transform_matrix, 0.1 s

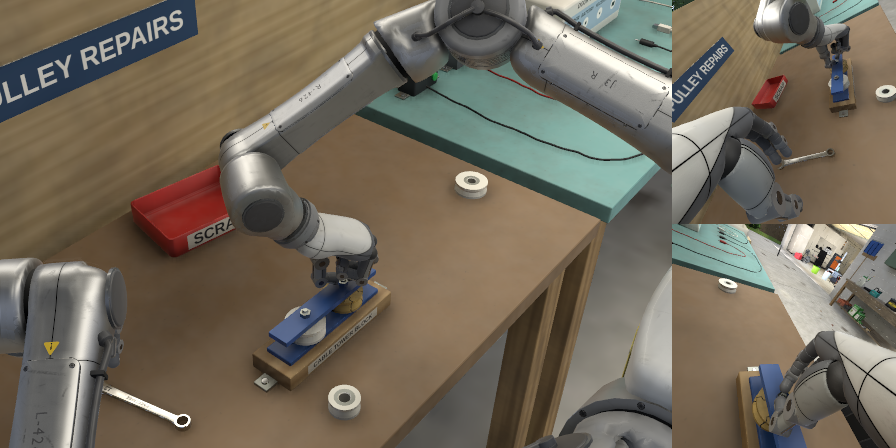R 559 -57 75, 8 -12 -99, -60 -80 5, 0, tips 18 39 122, 19 62 123, 7 49 68, -11 46 60. L 585 325 181, 0 0 -100, -58 82 0, 47, tips 13 -19 134, 26 -82 135, 6 -82 135, -11 -44 71. Base. Camera 6 628 861, 50 -61 -61, -77 -64 1
right matrix: 0.795 -0.602 0.080 0.559 -0.591 -0.797 -0.121 -0.057 0.136 0.049 -0.989 0.075; gripper: 0.000; thumb: 0.018 0.039 0.122; index: 0.019 0.062 0.123; middle: 0.007 0.049 0.068; ring: -0.011 0.046 0.060
left matrix: -0.817 -0.576 0.001 0.585 -0.576 0.817 -0.001 0.325 0.000 -0.001 -1.000 0.181; gripper: 0.047; thumb: 0.013 -0.019 0.134; index: 0.026 -0.082 0.135; middle: 0.006 -0.082 0.135; ring: -0.011 -0.044 0.071
base: 0.000 0.000 0.000

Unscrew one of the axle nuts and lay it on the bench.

right matrix: 0.981 -0.148 0.127 0.558 -0.140 -0.988 -0.069 -0.056 0.136 0.050 -0.989 0.075; thumb: 0.019 0.048 0.119; index: 0.020 0.056 0.120; middle: 0.007 0.048 0.068; ring: -0.011 0.046 0.061
left matrix: -0.817 -0.577 0.001 0.586 -0.577 0.817 0.000 0.325 -0.001 -0.001 -1.000 0.181; thumb: 0.014 -0.019 0.134; ring: -0.011 -0.044 0.072
